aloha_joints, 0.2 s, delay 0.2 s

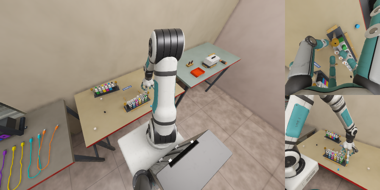R joints 27 25 119 0 36 -120, 465 -202 141, 0 0 -100, -6 100 0, 43, tips 0 -29 147, 113 -37 129, 17 24 146, -17 24 146, -113 -37 129. Torso joints 785. Base. Camera 3 147 861, 49 -31 -82, -53 -85 0
[0.466, 0.431, 2.079, 0.005, 0.636, -2.102, 0.27, 0.000, -0.029, 0.147, 0.113, -0.037, 0.129, 0.017, 0.024, 0.146, -0.017, 0.024, 0.146, -0.113, -0.037, 0.129, 0.785, 0.000, 0.000, 0.000]

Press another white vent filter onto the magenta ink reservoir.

[0.626, 0.603, 1.844, 0.000, 0.693, -2.081, 0.27, 0.000, -0.030, 0.147, 0.113, -0.037, 0.129, 0.017, 0.024, 0.146, -0.017, 0.024, 0.146, -0.113, -0.037, 0.129, 0.785, 0.000, 0.000, 0.000]
